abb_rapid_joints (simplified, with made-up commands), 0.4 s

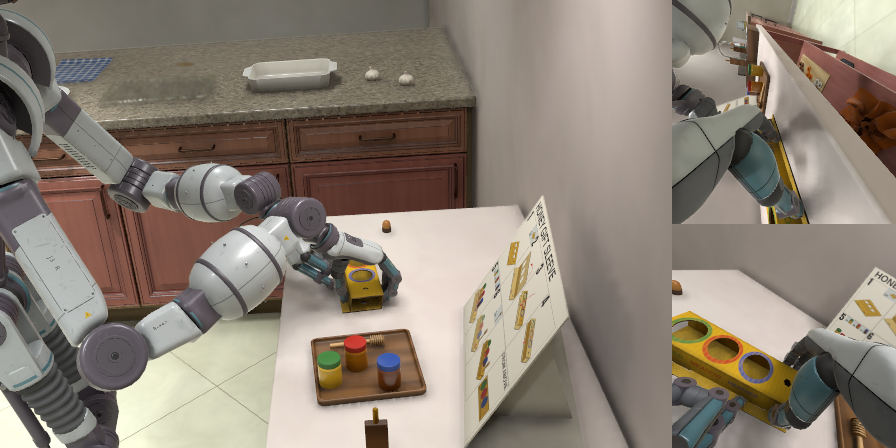R joints 29 31 -22 105 19 -75 37, 695 -243 890, 5 8 -100, 99 -13 4, 66, tips 22 16 153, 30 102 155, 6 102 154. L joints 37 20 -50 102 34 -47 -61, 654 -117 875, 73 -8 -68, 13 99 2, 72, tips 19 4 153, 18 -121 155, 9 -54 92. Torso joints 556. Camera 330 -1685 1815, 19 87 -45, 97 -25 -7
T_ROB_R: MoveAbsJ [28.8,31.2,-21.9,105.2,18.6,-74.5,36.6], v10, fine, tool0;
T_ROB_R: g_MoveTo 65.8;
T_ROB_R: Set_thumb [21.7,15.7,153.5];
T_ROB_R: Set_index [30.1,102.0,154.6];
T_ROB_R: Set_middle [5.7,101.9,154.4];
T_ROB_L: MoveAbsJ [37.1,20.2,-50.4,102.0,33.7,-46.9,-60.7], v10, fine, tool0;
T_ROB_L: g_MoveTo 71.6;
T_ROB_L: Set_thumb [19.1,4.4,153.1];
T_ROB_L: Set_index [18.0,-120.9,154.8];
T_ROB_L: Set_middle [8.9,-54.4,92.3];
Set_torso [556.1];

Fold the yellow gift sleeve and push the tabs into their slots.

T_ROB_R: MoveAbsJ [32.5,30.6,-22.1,102.7,22.9,-80.3,35.2], v40, fine, tool0;
T_ROB_R: g_MoveTo 51.4;
T_ROB_R: Set_thumb [21.7,23.9,153.2];
T_ROB_R: Set_index [29.1,95.0,154.6];
T_ROB_R: Set_middle [5.7,97.9,154.3];
T_ROB_L: MoveAbsJ [37.8,19.7,-51.2,100.9,32.9,-48.7,-60.9], v40, fine, tool0;
T_ROB_L: g_MoveTo 37.9;
T_ROB_L: Set_thumb [21.8,-18.1,155.1];
T_ROB_L: Set_index [22.1,-100.3,157.1];
T_ROB_L: Set_middle [8.9,-53.7,85.2];
Set_torso [555.0];
